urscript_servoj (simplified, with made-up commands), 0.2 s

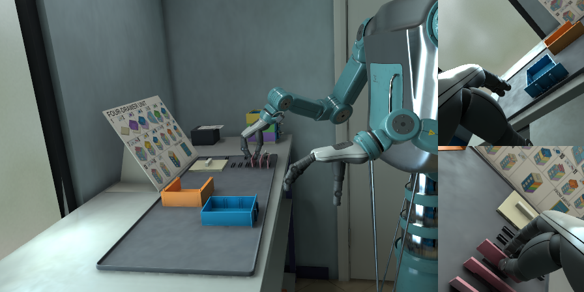R joints 21 30 -25 113 9 -83 43, 487 -243 839, 0 0 -100, 98 -19 0, 0, tips 15 41 124, 21 54 125, 3 54 125. L joints -22 20 -5 141 -7 -51 24, 388 243 883, 42 0 -91, -91 0 -42, 96, tips 15 12 123, 21 -106 124, 4 -106 125. Torso joints 316. Base. Camera 549 985 1184, 4 -97 -23, -100 -2 -9
right: servoj([0.3578, 0.5193, -0.4419, 1.9805, 0.1602, -1.4476, 0.7505])
right: rq_move(255)
right: set_thumb([0.015, 0.041, 0.124])
right: set_index([0.021, 0.054, 0.125])
right: set_middle([0.003, 0.054, 0.125])
left: servoj([-0.3788, 0.3478, -0.0862, 2.4601, -0.1180, -0.8867, 0.4199])
left: rq_move(0)
left: set_thumb([0.015, 0.012, 0.123])
left: set_index([0.021, -0.106, 0.124])
left: set_middle([0.004, -0.106, 0.125])
set_torso([0.316])
set_base([0.000, 0.000, 0.0000])

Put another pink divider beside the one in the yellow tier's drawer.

right: servoj([0.3831, 0.5231, -0.4294, 2.0189, 0.1832, -1.5063, 0.7429])
right: set_thumb([0.017, 0.055, 0.118])
right: set_index([0.020, 0.044, 0.121])
right: set_middle([0.004, 0.049, 0.123])
